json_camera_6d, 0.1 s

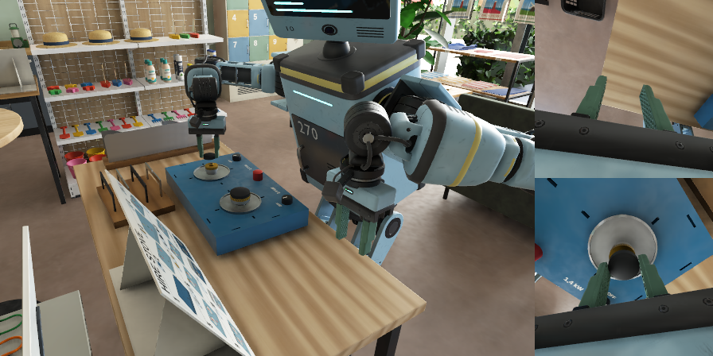R -188 -80 1191, -1 89 45, -100 -2 2, 39. L 152 109 655, 1 89 45, -57 -37 73, 46. Base. Camera 614, 0 -89 -46
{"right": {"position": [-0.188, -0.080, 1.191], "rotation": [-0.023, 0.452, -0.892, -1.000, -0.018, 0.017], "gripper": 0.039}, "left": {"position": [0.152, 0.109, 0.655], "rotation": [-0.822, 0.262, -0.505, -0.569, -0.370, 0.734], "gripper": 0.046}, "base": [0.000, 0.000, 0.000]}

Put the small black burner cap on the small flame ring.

{"right": {"position": [-0.186, -0.071, 1.199], "rotation": [-0.023, 0.455, -0.890, -1.000, -0.015, 0.018], "gripper": 0.029}, "left": {"position": [0.152, 0.110, 0.655], "rotation": [-0.822, 0.262, -0.505, -0.569, -0.370, 0.735], "gripper": 0.046}, "base": [0.000, 0.000, 0.000]}
